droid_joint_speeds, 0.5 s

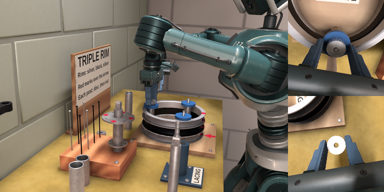R joints 98 61 -102 107 -63 66 -57, 429 -186 129, -5 50 -87, 99 11 0, 34. L joints 106 15 -104 100 -75 79 -108, 404 7 132, -3 1 -100, 15 99 1, 48. Torso joints 448. Base. Camera 176 1013 456, 24 -93 -29, -96 -26 4

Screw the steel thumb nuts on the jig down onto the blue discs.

[0.00, 0.00, 0.00, 0.00, 0.00, 0.00, 0.00, 1.00, 0.13, -0.03, -0.14, 0.01, 0.12, -0.13, 1.88, 0.57, 0.001, 0.000, 0.000, 0.000]
